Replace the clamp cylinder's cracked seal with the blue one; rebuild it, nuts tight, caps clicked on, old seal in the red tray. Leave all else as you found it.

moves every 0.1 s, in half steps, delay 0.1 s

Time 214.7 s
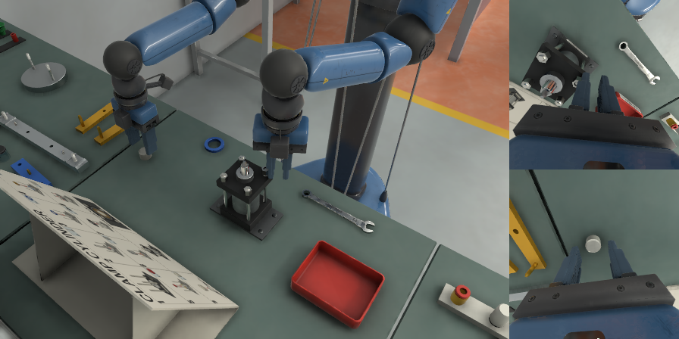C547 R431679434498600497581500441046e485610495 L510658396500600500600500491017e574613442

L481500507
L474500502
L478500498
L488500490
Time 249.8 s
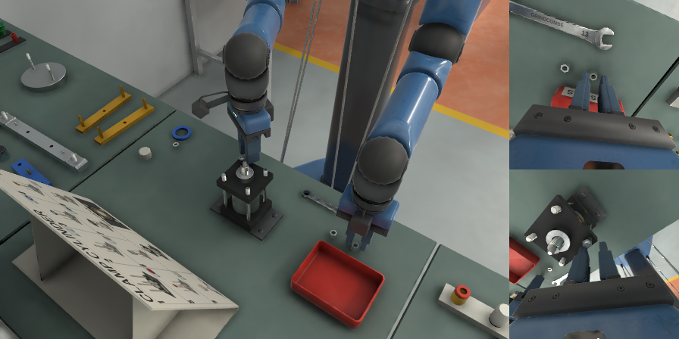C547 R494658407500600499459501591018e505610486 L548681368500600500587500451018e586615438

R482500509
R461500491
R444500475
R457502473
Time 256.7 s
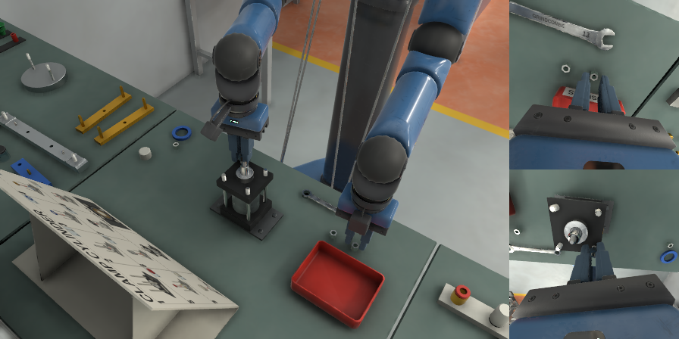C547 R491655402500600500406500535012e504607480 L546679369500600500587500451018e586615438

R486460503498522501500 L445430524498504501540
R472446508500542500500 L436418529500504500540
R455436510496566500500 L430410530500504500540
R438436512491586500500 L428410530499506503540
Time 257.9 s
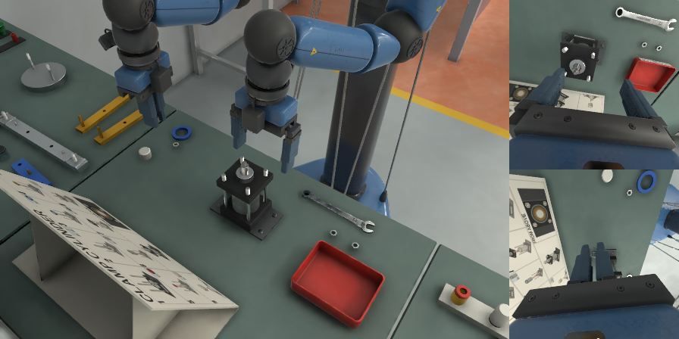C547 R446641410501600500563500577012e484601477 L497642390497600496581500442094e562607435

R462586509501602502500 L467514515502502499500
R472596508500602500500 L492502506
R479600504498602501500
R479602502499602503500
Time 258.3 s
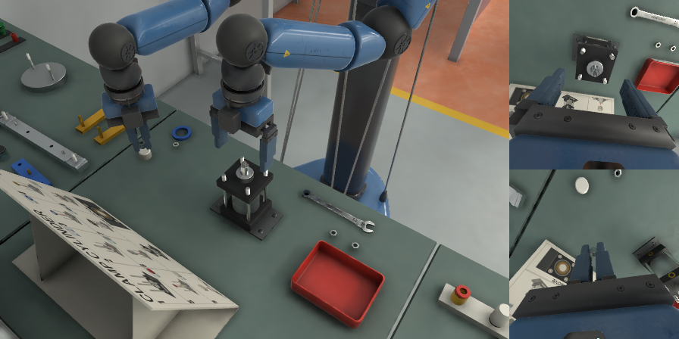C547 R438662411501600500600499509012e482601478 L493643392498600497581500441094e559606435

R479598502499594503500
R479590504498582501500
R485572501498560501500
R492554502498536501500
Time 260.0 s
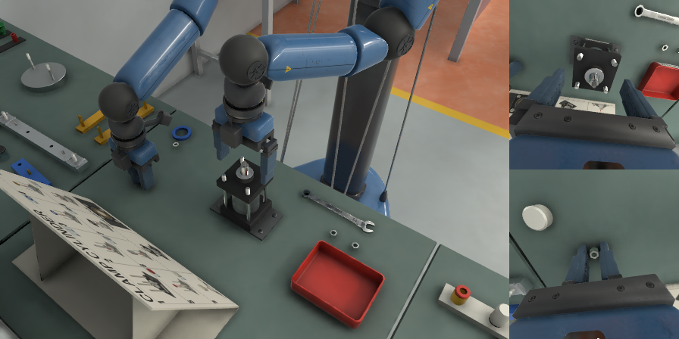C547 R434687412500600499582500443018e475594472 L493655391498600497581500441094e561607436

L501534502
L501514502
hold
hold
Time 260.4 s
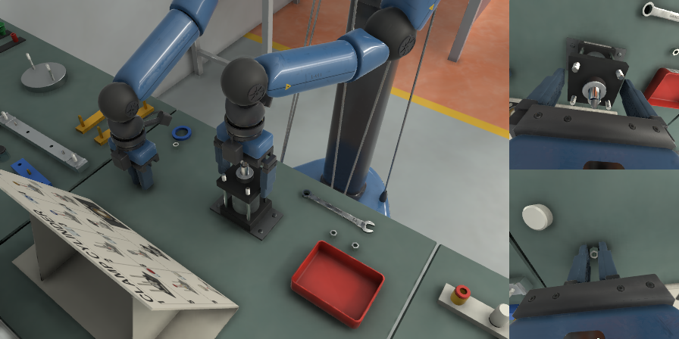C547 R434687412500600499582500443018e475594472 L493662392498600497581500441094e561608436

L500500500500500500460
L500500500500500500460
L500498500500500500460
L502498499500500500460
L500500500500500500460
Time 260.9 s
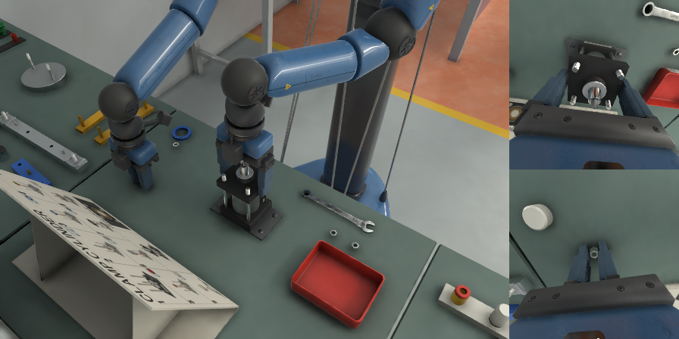C547 R434687412500600499582500443018e475594472 L493662392498600497581500441080e561608436

L500500500500500500490
R500488500 L500500500500500500490
R500466500 L500500500500500500490
R500462500
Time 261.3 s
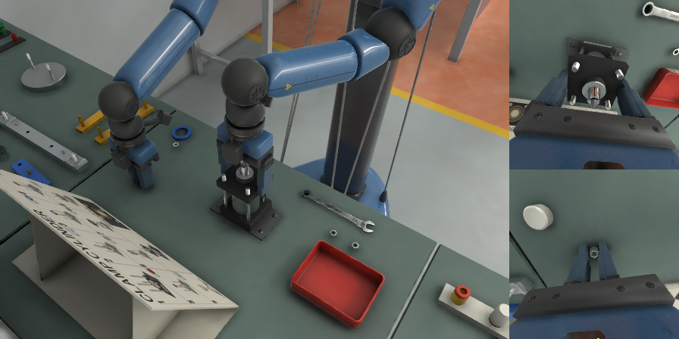C547 R434685412500600499582500443018e476596474 L493662392498600497581500441080e561608436

R501480502
hold
hold
hold
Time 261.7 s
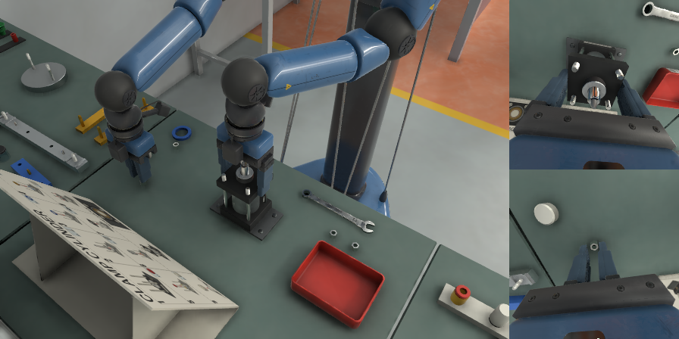C547 R434681412500600499582500443018e477597475 L493662392498600497581500441080e561608436

hold
hold
R523478493500500500540 L500478500
R547456482499500503540 L500456500
R565438478496500505540 L500438500
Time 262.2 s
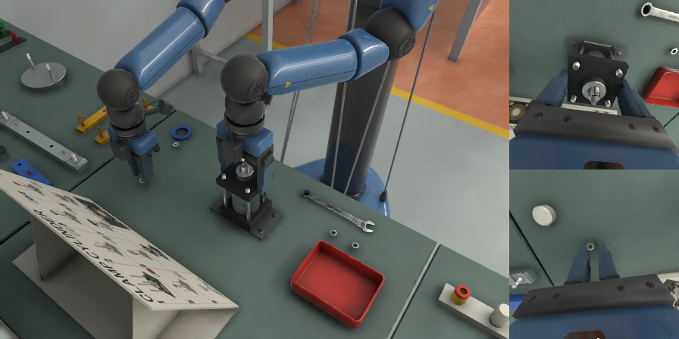C547 R438676410499600499582500443018e481600477 L493658391498600497581500441080e561608436

R578426476493500504540 L503430501
R585420472493502504540 L512430496
R588418470496502505538 L524436490499500503500
R587418468496500505500 L548444480495500507500
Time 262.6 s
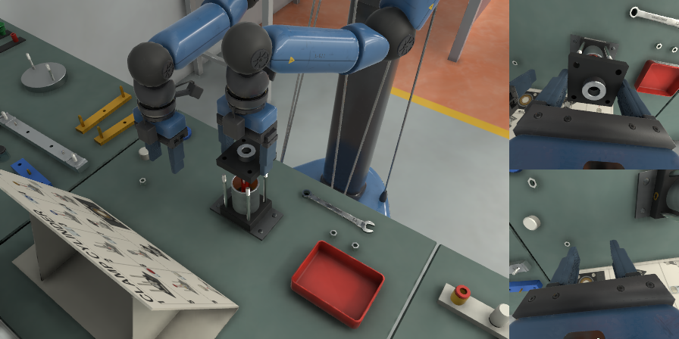C547 R456659404495600494582500442067e492606481 L495643391497600497581501441080e561607435

R585420469495500503500 L570458470491498509500
R586424471495502503500 L585486465
R586432471495502503500 L593516461499500498500
R587456468495500503500 L594544460503500494500
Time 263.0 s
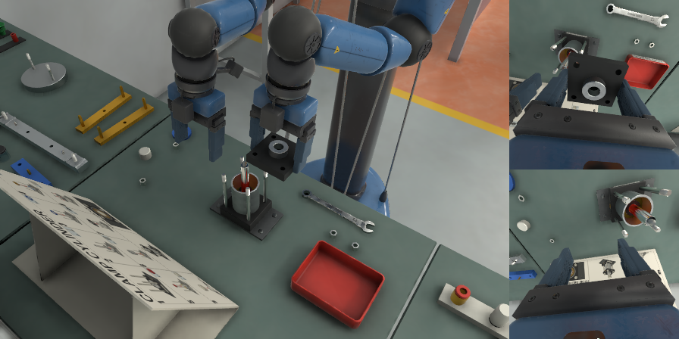C547 R475643398492599490581500441076e499606478 L513640383493600493581502441080e572612436

R585482469495500503500 L593562461507500492500
R573506476495502503500 L593570461505500493500
R555520481 L591570462503500496500
R531516491498500501500 L592570464
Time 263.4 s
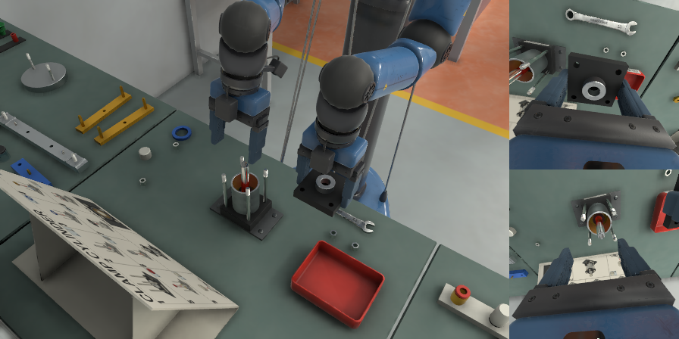C547 R492643392490599487581500441076e506605477 L534655374497600498581501441080e582615438

L589568463499500498500
R501500502 L589568463
L591568462
L584566466
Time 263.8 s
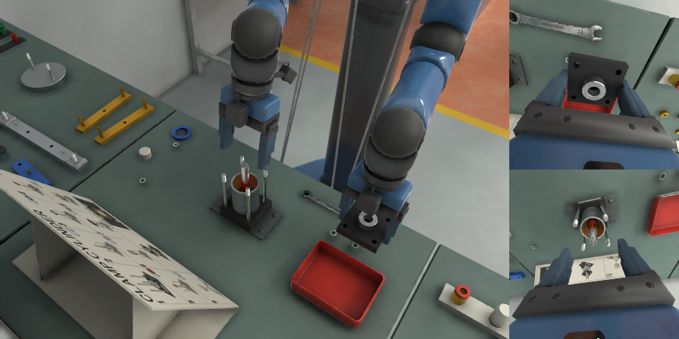C547 R493643392490598486581500441076e506606477 L554671366498600498581501441080e589616440

L570560470
L548550480
L529538487
L513526495
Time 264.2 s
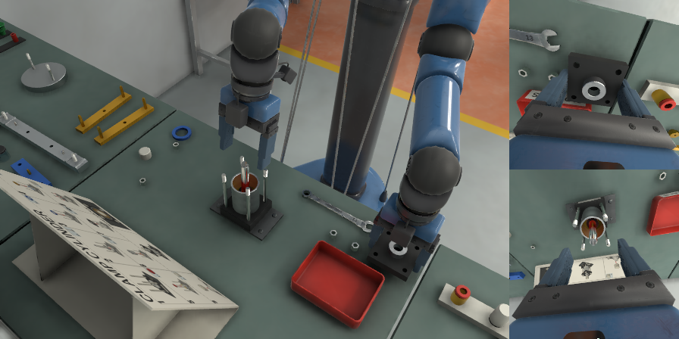C547 R493643391490598486581500441076e506606477 L566683361498600498581500441080e591616438

L502516499
hold
hold
hold
R499534498 L500500500500500500514
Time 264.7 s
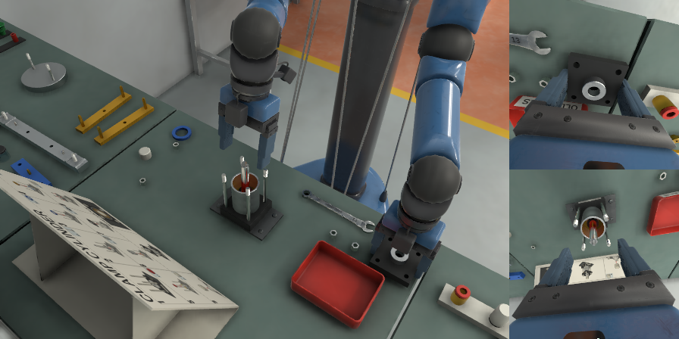C547 R493643391490598486581500441076e506606477 L566686361498600497581500441080e591616438

R498568496
R496582497
R496580497
R497564499
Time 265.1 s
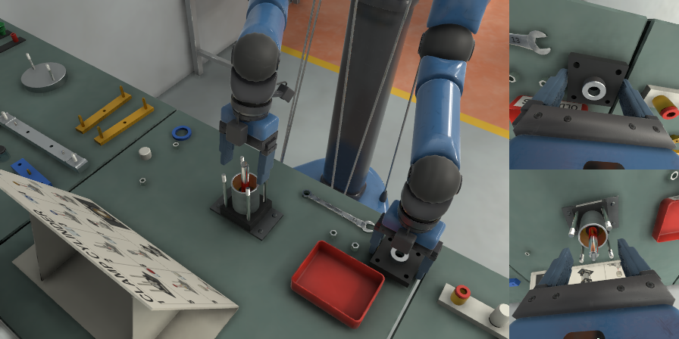C547 R492658391490599486581500441076e506606478 L566686360498600497581500441094e591616438

R500544500 L501500502
R501520502
R501504502
hold
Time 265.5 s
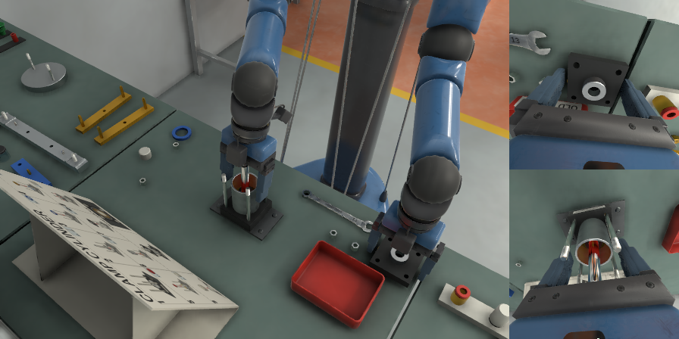C547 R492666391490599486581500441076e506607478 L566686361498600497581500441094e591616438

R500500500500500500460
R500500500500500500460
R500500500500500500460
R500500500500500500460
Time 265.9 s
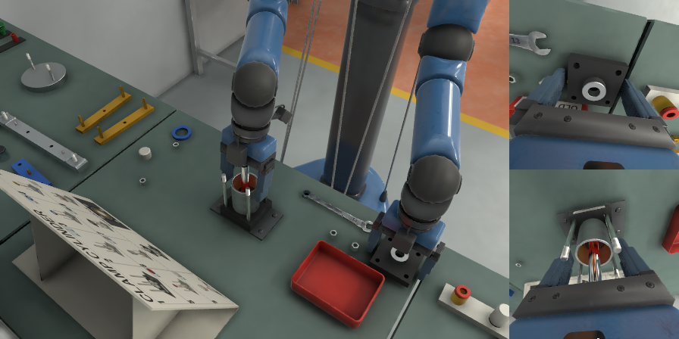C547 R492666391490598486581500441061e506606478 L566686361498600497581500441094e591616438

R501500502500500500460
R501500502500500500490
R500500500500500500490 L500496500
R500500500500500500490 L500480500
L500462500
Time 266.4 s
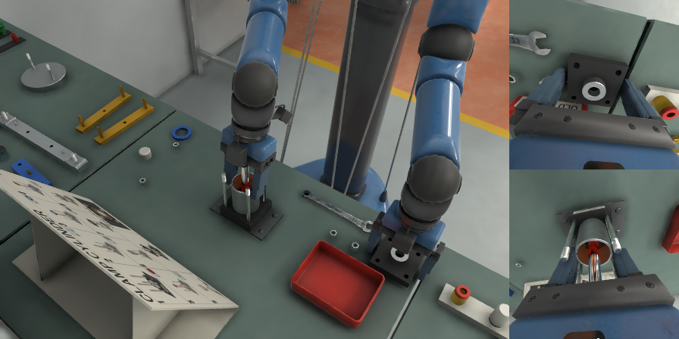C547 R492666391490599486581500441056e506607478 L566685361498600497581500441094e591616438

L500452500
L500456500
L500474500
hold
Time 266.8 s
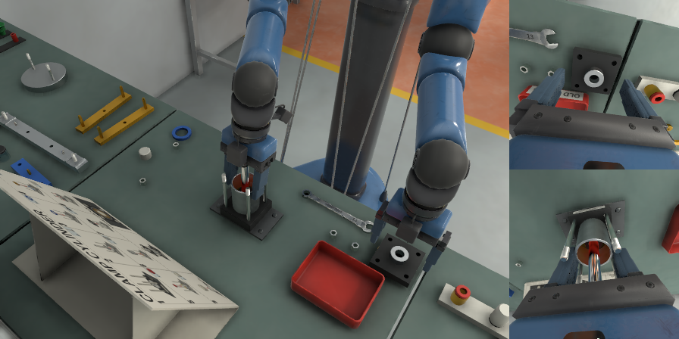C547 R492666391490598486581500441056e506607478 L566675361498600497581500441094e591616439

hold
hold
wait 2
R500486500
R500468500
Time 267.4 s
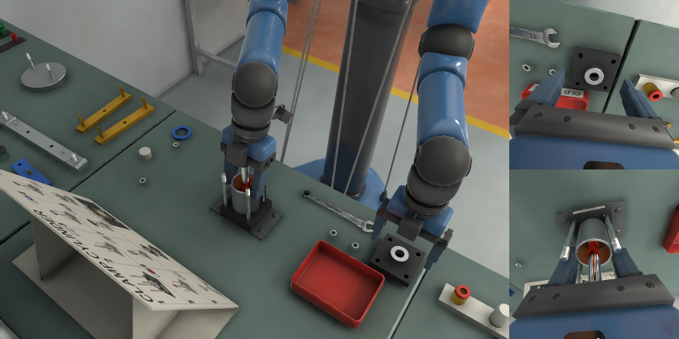C547 R492666391490599486581500441056e506607478 L566675360498600497581500441094e591616439

R500450500
R500436500
R500422500
R500412500
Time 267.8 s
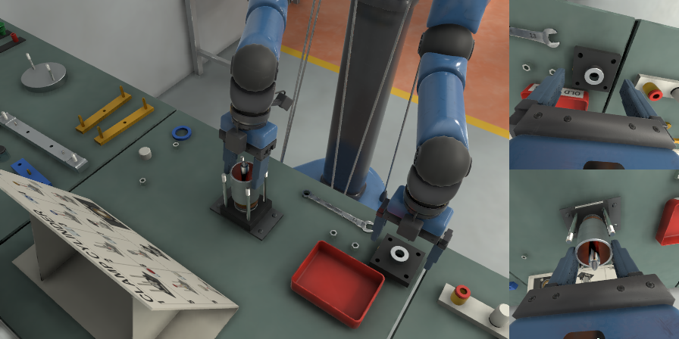C547 R492654391490598486581500441056e506606478 L566675360498600497581500441094e591616438

R500406500
R498404501
R487412509498500501500
R472422519496500500500
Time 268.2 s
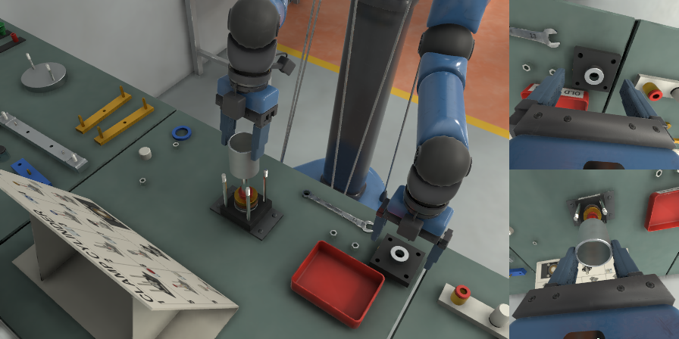C547 R492633391490598485581500441056e505604474 L566675360498600497581500441094e591616438

R449446536492500502500
R427470551488500504500
R411488564488500504500
R405502565
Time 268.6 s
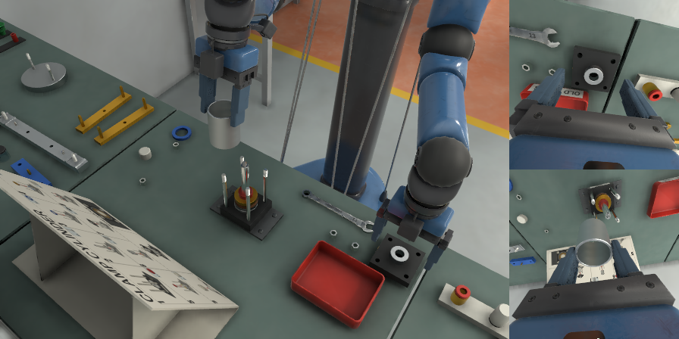C547 R479623400488597478581497441056e500608482 L566675360498600497581500441094e591616438

R418524556504500503500
R441546542512500501500
R465574525514500497500 L502500499
R485598510512500496500
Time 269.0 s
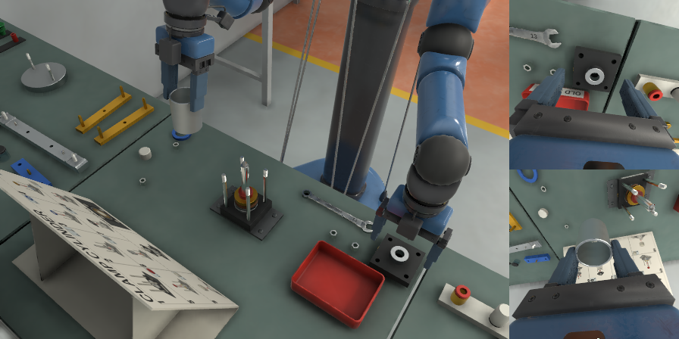C547 R462630411488598482581499441056e496610488 L566675361498600497581500441094e591616439

R495612503
R498618501502502499500
R501612502
R503598501
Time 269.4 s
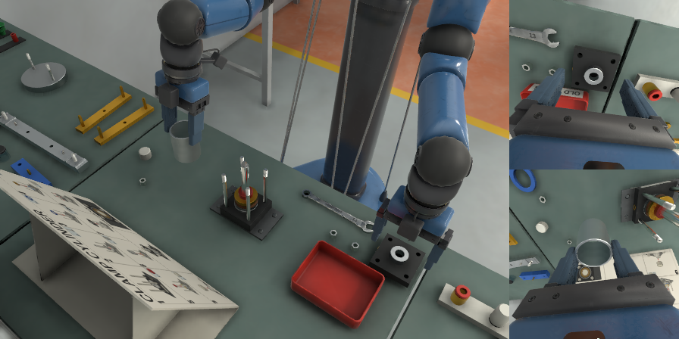C547 R461656412490599487581500441056e498612493 L566675360498600497581500441094e591616439

R503578501
R502556499
R502536499
R502520499
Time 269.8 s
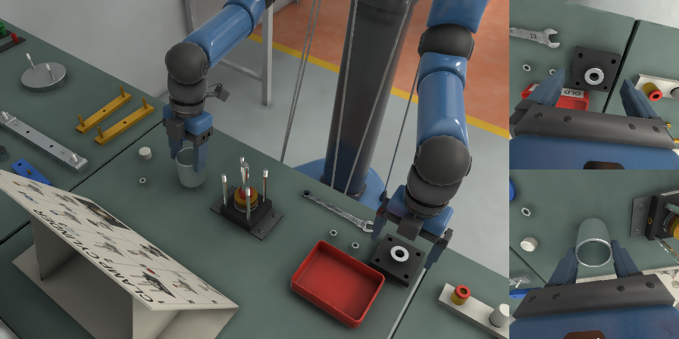C547 R461672412490599486580500441056e498613494 L566675361498600497581500441094e591616439

R501508502
hold
hold
R500500500500500500520
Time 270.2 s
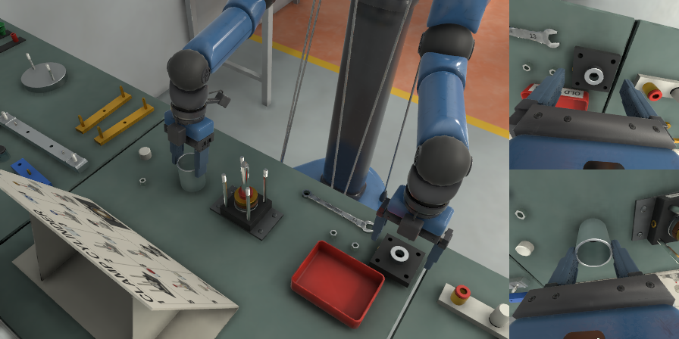C547 R461674412490599486581500441056e498613494 L566675361498600497581500441094e591616439

hold
hold
hold
R500500500
hold
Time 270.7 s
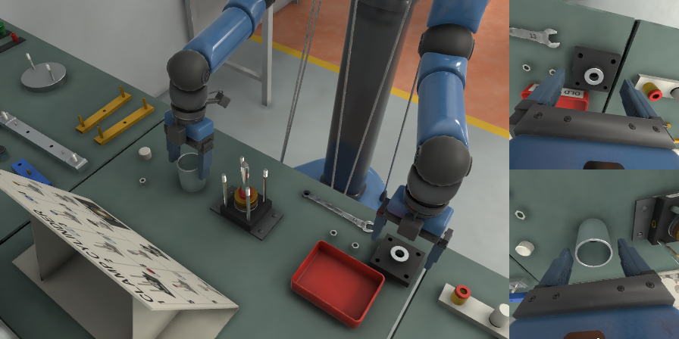C547 R461674412490599486581500441076e498613494 L566675361498600497581500441094e591616439

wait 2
R500482500 L482492509500482509460
R502466499497504499500 L463482519501462520460
R509458500491516496500 L449474528503446528460
R515456499484530490466 L438468532506434533460
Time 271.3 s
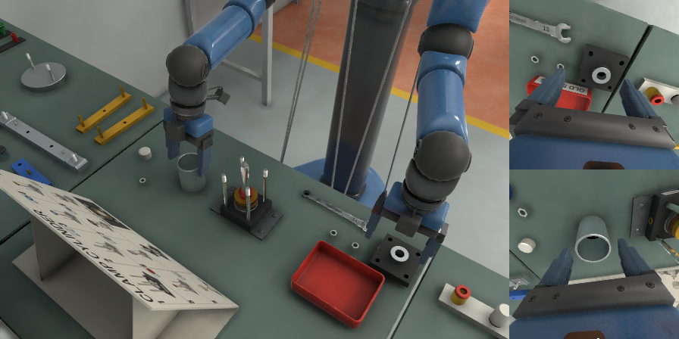C547 R462669412490598485579498438076e499613495 L561673363489599496591509459080e592617443

R521460498477546482500 L432464535510430537460
R528468497469560475500 L431462536516430539466
R531472495466570468500 L431464536523430540500
R536478495465572462500 L431464536526432541500
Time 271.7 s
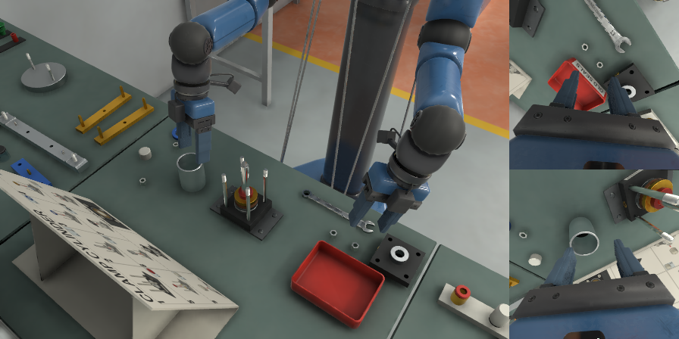C547 R467661411495595468547474416051e502616504 L546665371464593493592536512035e594618451

R536490495466572457500 L431462536530434541500
R536502495469570453500 L431462536535436541500
R533510494470566450500 L432460535538438543500
R534518496470562446500 L432460535543442543500
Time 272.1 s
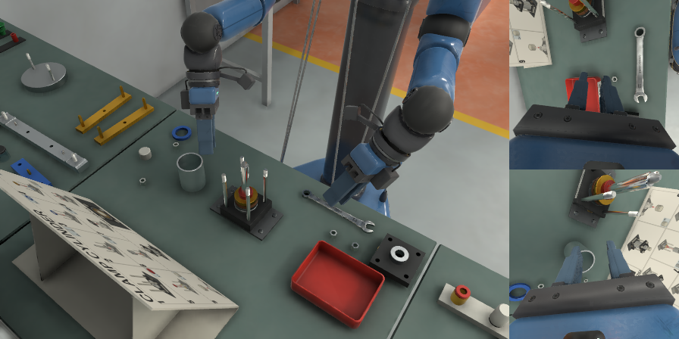C547 R475659410502584446485447417042e507618515 L530656379442581490559550563024e597618458

R534522496472560440500 L431464536547446543500
R534522496471558436500 L431468536550450544500
R535520498474554432500 L431474536552454543500
R533520499475550430500 L431482536551458541500
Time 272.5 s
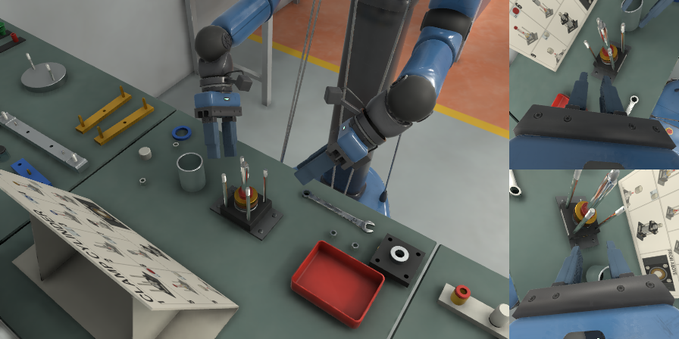C547 R483664409509567427428454449042e512618525 L515648387422562488511532594024e600618464

R530518493477542433500 L433490528542468534500
R528516488480534440500 L438494516533480526500
R525512474488524455500 L440498506519488515500
R520508460492514471500 L445500497508494507500
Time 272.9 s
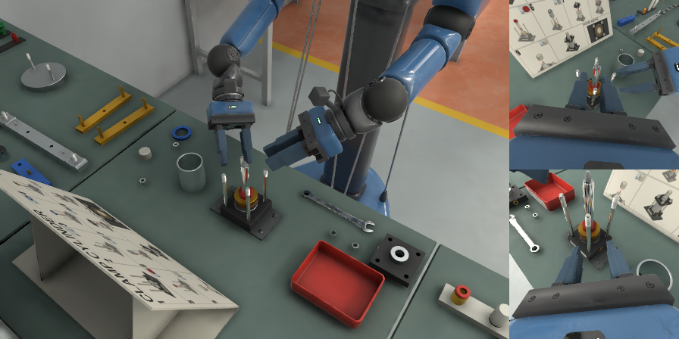C547 R489668407513549414402491480042e512618527 L500646392413547487486502599024e600618462

R512504458494506485500 L454500494
R508500462 L465500493
R504498478 L481500498
L496498500
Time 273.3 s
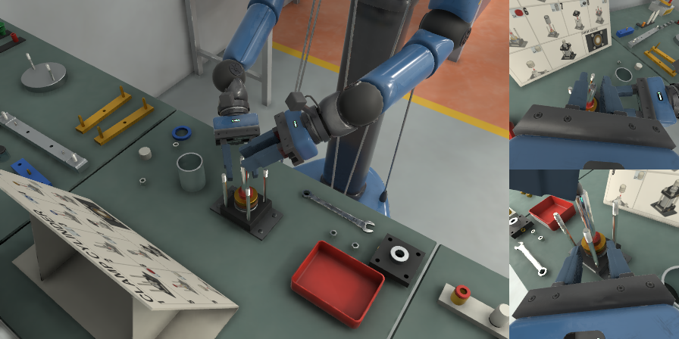C547 R492668398514545412401500485042e510618521 L491646391412545486485500599024e597618458

hold
hold
hold
hold
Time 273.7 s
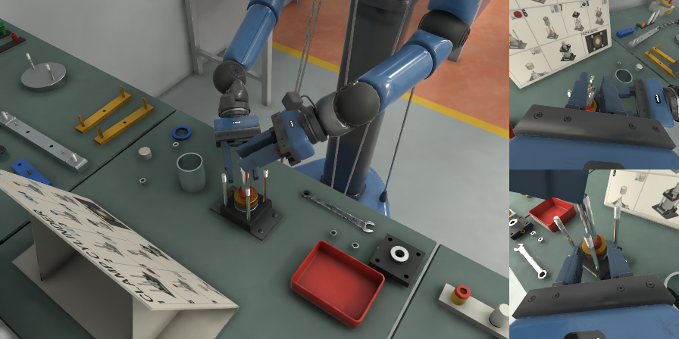C547 R492668398514545412401500485042e510618521 L491646391412545486485500599024e597618458

R499500498
R499500498
hold
hold
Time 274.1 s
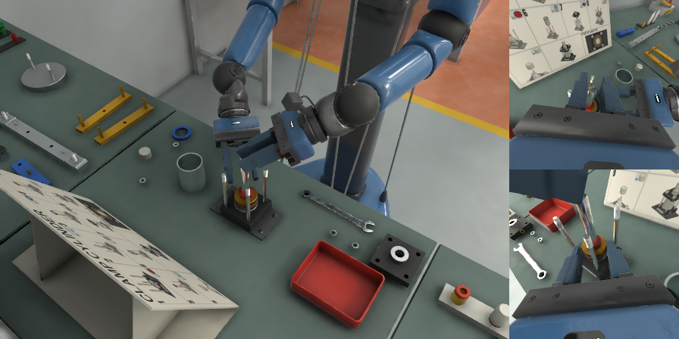C547 R492668397514545412401500485042e510618521 L491646391412545486485500599024e597618458

R502498490 L500500500500500500476
R503500480 L500500500
R504500473
R505500470
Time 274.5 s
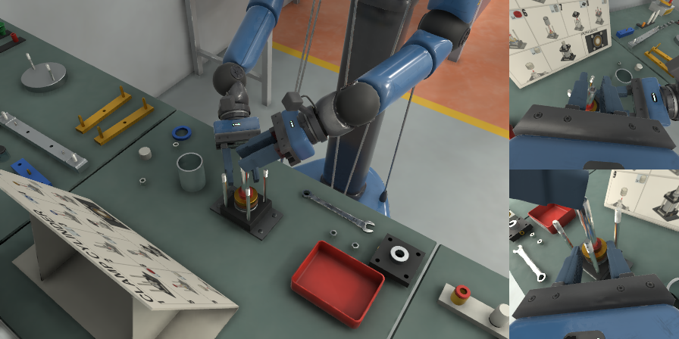C547 R492668395514545412401500484042e509618518 L491646391412545486485500599020e597618458

R506498472
R505500479
R501500488
hold
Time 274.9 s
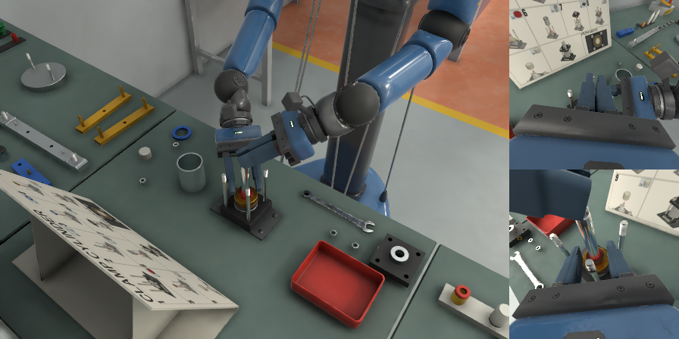C547 R493668389514545412401500485042e508618514 L491646391412545486485500599007e597618458

hold
R501500502500500500460
R500500500500500500460
R500498500500500500460
hold
R500500500500500500462
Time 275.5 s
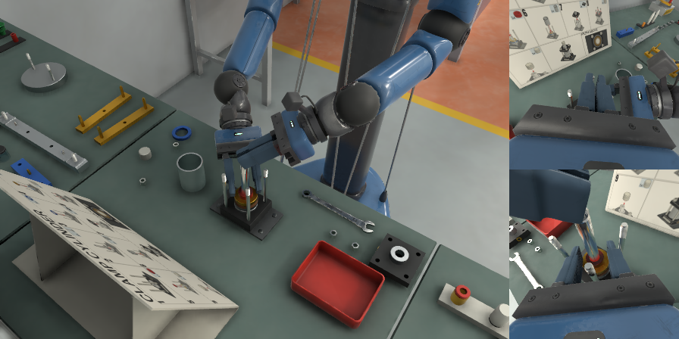C547 R493668389514545412401500485031e508618514 L491646391412545486485500599007e597618458

hold
hold
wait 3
L500506500
R500500500 L500514500
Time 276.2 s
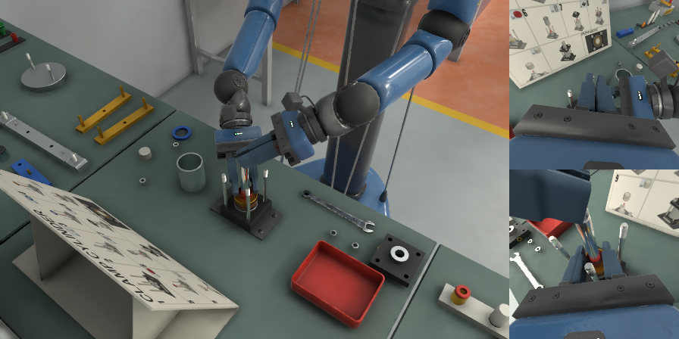C547 R493668389514545412401500485029e508618514 L491646391412545486485500599007e597618458

R500494500 L502520499
R500488500 L502528499
R500482500
R499490498
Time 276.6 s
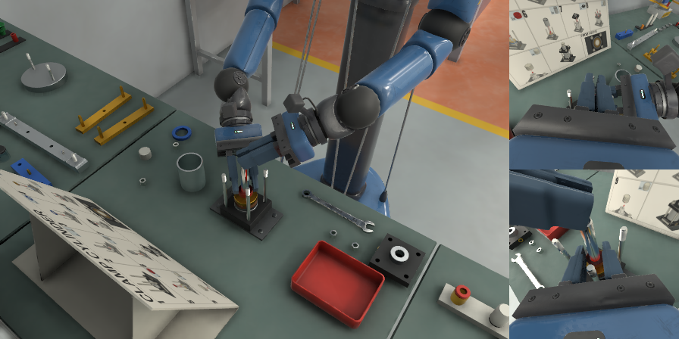C547 R493666389514545412401500485029e508618514 L491647391411543486485500599008e597618458

R499496498
hold
hold
R499512498 L502514499
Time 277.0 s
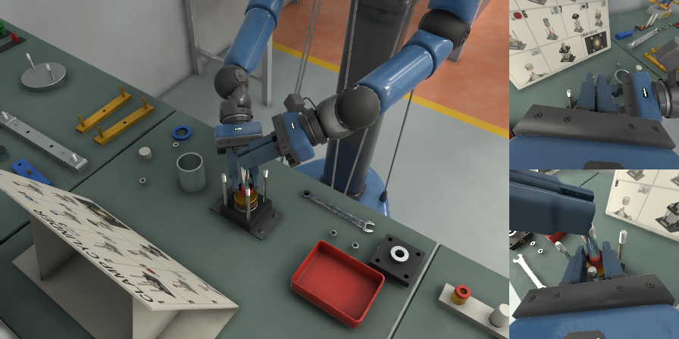C547 R493665389514545412401500485029e508618514 L491647391411543486485500599007e597618458

R499520498502500499523 L502504499
R499514498 L502502499
hold
L502500499
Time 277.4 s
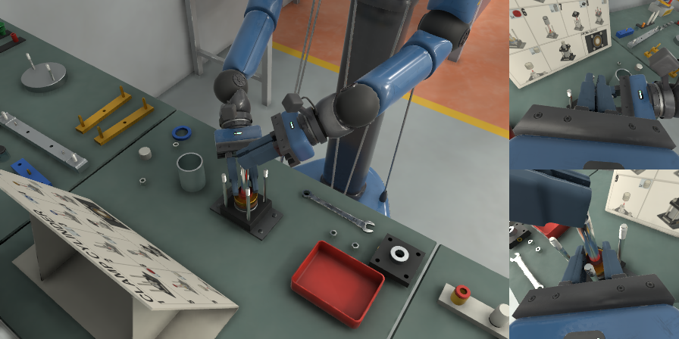C547 R493668389514546412401500485036e508618514 L491647391412545486485500599007e597618458

R500500500
hold
R500502500
R500510500
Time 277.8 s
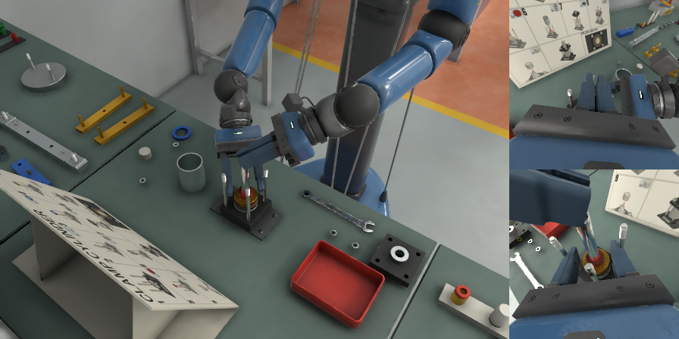C547 R493668389514546412401500485052e508618514 L491647391412545486485500599007e597618458

R500518500
R500514500
hold
hold
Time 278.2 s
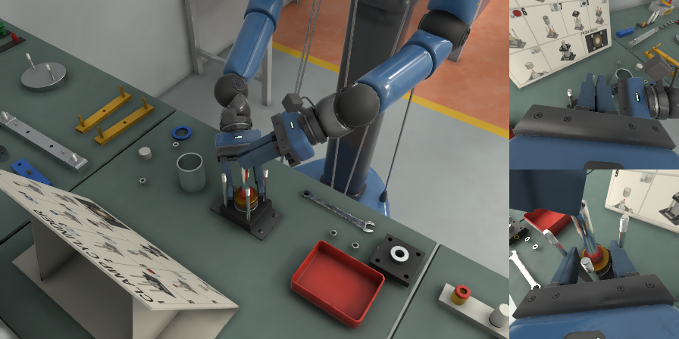C547 R493671389514546412401500485052e508618513 L491647391412545486485500599007e597618458

R500500500500500500460
R500500500500500500460
R500500500500500500460
hold
hold
R500500500500500500490
R500500500500500500490
R500498500500500500490
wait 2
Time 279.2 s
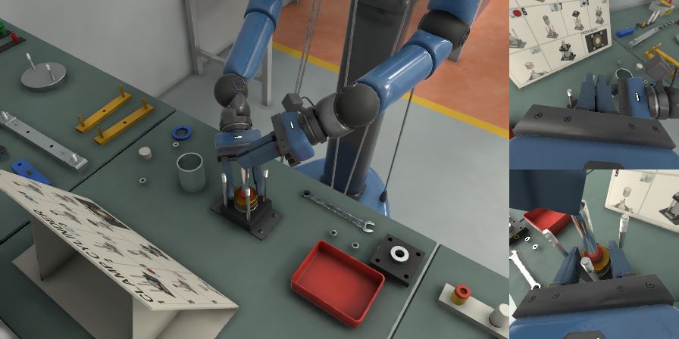C547 R493671389514546412401500485047e508618513 L491647391412545486485500599007e597618458

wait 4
R502498499
hold
hold
hold
L500500500500500500517
hold
hold
